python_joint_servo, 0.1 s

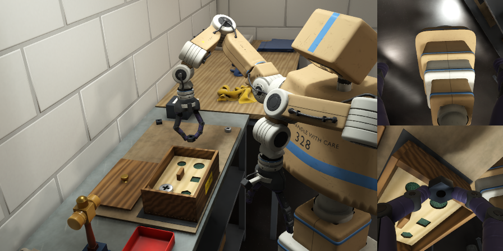R joints 8 123 -1 126 -64 34 -30, 268 -438 151, 4 14 -99, -96 29 0, 23, tips 0 -19 144, 0 21 146. L joints 124 -3 -99 92 -78 30 -84, 345 35 147, 0 0 -100, 0 -100 0, 126, tips 0 75 146, 0 -74 147. Torso joints 409. Camera 925 590 815, -48 -75 -45, -83 56 -6
right.servo_j([0.144, 2.155, -0.018, 2.191, -1.126, 0.594, -0.532])
right.gripper.move(0.023)
right.move_thumb(0.000, -0.019, 0.144)
right.move_index(0.000, 0.021, 0.146)
left.servo_j([2.158, -0.048, -1.727, 1.614, -1.362, 0.526, -1.465])
left.gripper.move(0.126)
left.move_thumb(0.000, 0.075, 0.146)
left.move_index(0.000, -0.074, 0.147)
torso.move(0.409)

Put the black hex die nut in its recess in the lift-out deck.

right.servo_j([-0.120, 2.252, 0.219, 2.128, -1.009, 0.631, -0.478])
right.gripper.move(0.008)
right.move_thumb(0.000, 0.013, 0.127)
right.move_index(0.000, -0.026, 0.116)
